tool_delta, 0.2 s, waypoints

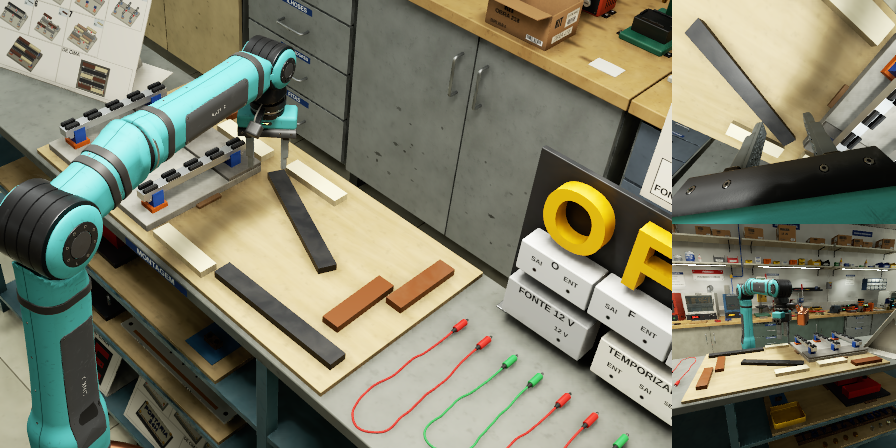R -76 1114 1444, 0 100 0, -100 0 1, 52. Camera 2119, 3 66 75, 100 -5 0

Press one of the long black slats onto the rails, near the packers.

R517456501500500477500
